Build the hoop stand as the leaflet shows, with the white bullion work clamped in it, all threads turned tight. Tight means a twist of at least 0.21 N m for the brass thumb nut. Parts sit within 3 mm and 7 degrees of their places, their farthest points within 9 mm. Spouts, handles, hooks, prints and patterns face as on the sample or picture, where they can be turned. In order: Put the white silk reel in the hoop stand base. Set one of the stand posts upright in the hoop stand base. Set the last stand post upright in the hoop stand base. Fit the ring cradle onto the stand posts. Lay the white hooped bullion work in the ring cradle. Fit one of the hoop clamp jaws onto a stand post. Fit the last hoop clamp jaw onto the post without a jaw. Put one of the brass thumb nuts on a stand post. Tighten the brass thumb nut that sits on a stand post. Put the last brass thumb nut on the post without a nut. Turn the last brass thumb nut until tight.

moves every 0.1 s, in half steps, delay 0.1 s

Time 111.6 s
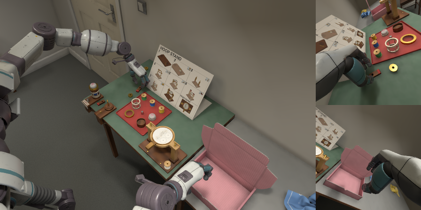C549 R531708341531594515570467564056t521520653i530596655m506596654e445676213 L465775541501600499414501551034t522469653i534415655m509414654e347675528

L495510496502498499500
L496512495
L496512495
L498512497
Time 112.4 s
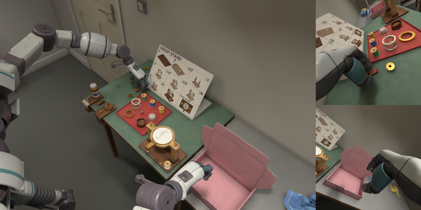C549 R531708341531594515570467564056t521520653i530596655m506596654e445676213 L463780540501600500414501550034t522469653i534415655m509414654e346677527

L502512499
L499512498
L500512500
L500510500
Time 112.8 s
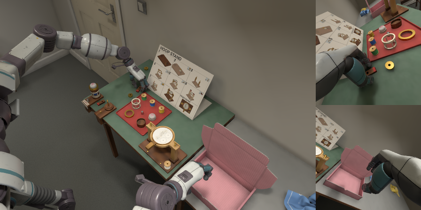C549 R531708341531594515570467564056t521520653i530596655m506596654e445676213 L463782540501600500414501550034t522469653i534415655m509414654e347678527

L502506499
L500500500
hold
hold
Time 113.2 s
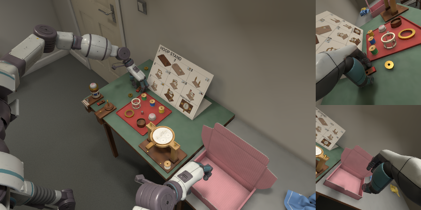C549 R531708341531594515570467564056t521520653i530596655m506596654e445676213 L463783540501600500414501550034t521469653i534415655m509414654e347678527

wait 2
Lt499500501
Lt500498500i500503500m500503500
Lt500496500i500505500m500505500
Lt500494500i500505500
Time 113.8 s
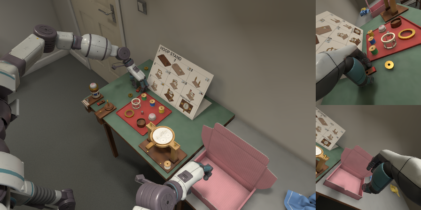C549 R531708341531594515570467564056t521520653i530596655m506596654e445676213 L463783540501600500414501550030t522468653i534418655m509417654e347678527

Li500506500m500505500
Lt500496500i500506500m500505500
Lt500495500i500506500m500505500
Lt500495500i500506500m500505500
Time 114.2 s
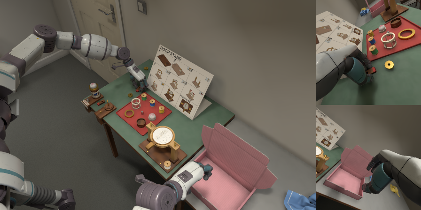C549 R531708341531594515570467564056t521520653i530596655m506596654e445676213 L463783540501600500414501550020t522464653i534424655m509422654e347678527

Lt500498500i500506500m500505500
Lt500497499i500502499m500501499
Lt500493498i499503499m500502499
Lt501488497i499503498m500503498
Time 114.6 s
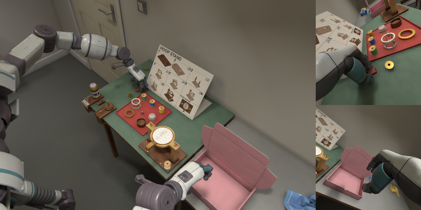C549 R531708341531594515570467564056t521520653i530596655m506596654e445676213 L463783540501600500414501550017t521463654i534427655m509425655e347678527

Lt501487496i499505498
Lt501487497i499506498m500505498
Lt501488497
hold
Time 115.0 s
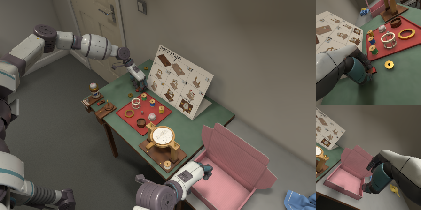C549 R531708341531594515570467564056t521520653i530596655m506596654e445676213 L463783540501600500414501550015t522461653i534426655m509424654e347678527

hold
L502482499500498500500
L502462496500496497500
L503438485504492495500
L501432472507486492500
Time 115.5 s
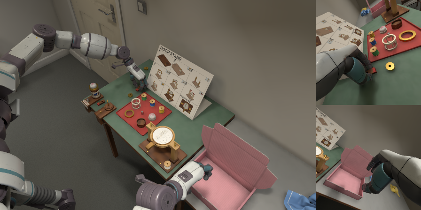C549 R531708341531594515570467564056t521520653i530596655m506596654e445676213 L464779540502600500413502549015t522461653i534426655m509424654e345677527

L508428454510478487500
L509436443512472483500
L511448442511474482500e456462501
L510458447508478484500
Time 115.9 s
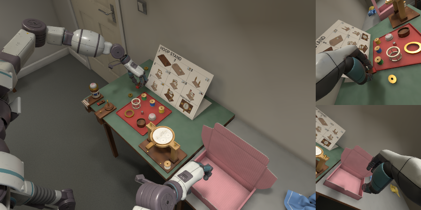C549 R531708341531594515570467564056t521520653i530596655m506596654e445676213 L465766532509599508407506537015t522461653i534426655m509424654e334669528

L508466454506482485500
L508472454505482486500
L509474453503482485500
L511472452503482485500
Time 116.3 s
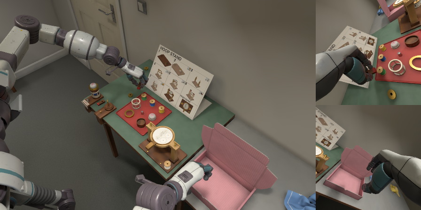C549 R531708341531594515570467564056t521520653i530596655m506596654e445676213 L467758522518597514404514524015t522461653i534426655m509424654e328665528

L510472450504482482500
L512468440503480480500
L514468432500476480500
L518462421497472480500
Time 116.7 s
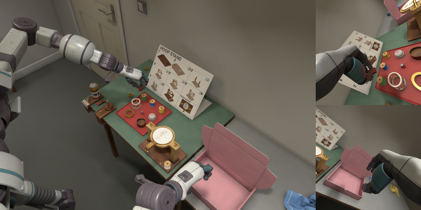C549 R531708341531594515570467564056t521520653i530596655m506596654e445676213 L470752510528594520404527510015t522461653i534426655m509424654e325669528

L522458410491470479500
L526456402487468480500
L527460397482466486500
L528462398478466494500
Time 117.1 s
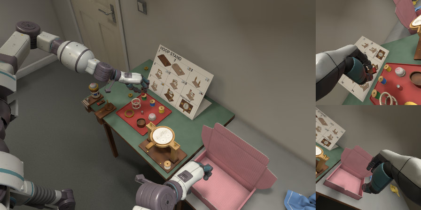C549 R531708341531594515570467564056t521520653i530596655m506596654e445676213 L473744495536591520408538491015t522461653i534426655m509424654e328674528

L529466400477468503500
L530470404476468508500e611520494
L529472405477468513500e622516488
L528476408479470519500e628512480
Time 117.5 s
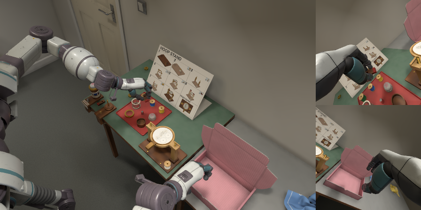C549 R531708341531594515570467564056t521520653i530596655m506596654e445676213 L479737474533594513414535464015t522461653i534426655m509424654e346679527

L528478411481470522500e632512472
L529484413483470523500e638514463
L529490410484470525500e643508454
L529494410488472524500t502489497m499506498e640496449
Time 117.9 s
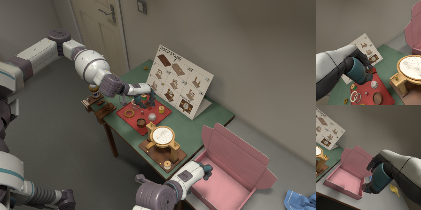C549 R531708341531594515570467564056t521520653i530596655m506596654e445676213 L483733456519598505420518442015t522461653i534426655m509424654e371682522

L527500417493474520500e629494445
L521514429496480518500
L514528449498488514500
L508526471
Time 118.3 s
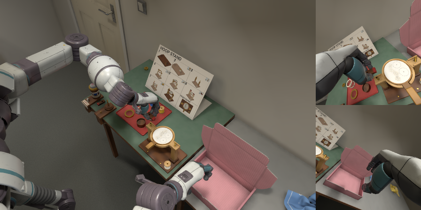C549 R531708341531594515570467564056t521520653i530596655m506596654e445676213 L488734438503600500431502427015t522461653i534426655m509425654e398684510

L502518489500498503500
hold
hold
hold
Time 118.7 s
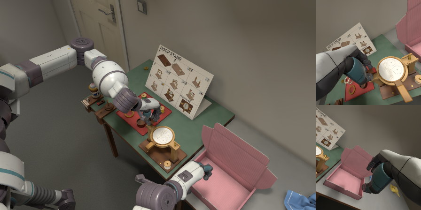C549 R531708341531594515570467564056t521520653i530596655m506596654e445676213 L488737436501600500433501426015t522461653i534426655m509425654e400686508

hold
L500504500
L501506502500500503500
L501510502498500504500
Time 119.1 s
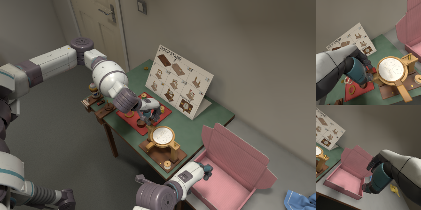C549 R531708341531594515570467564056t521520653i530596655m506596654e445676213 L488737436501600500432501426015t522461653i534426655m509425654e400686508

L502510499
L500510500
L500508500
L500508500
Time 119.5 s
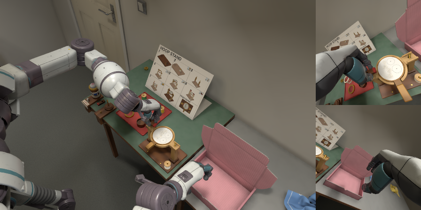C549 R531708341531594515570467564056t521520653i530596655m506596654e445676213 L488739436499600499432499426015t522461653i534426655m509425654e400687508

L500508500
L500508500
L500508500
L500510500
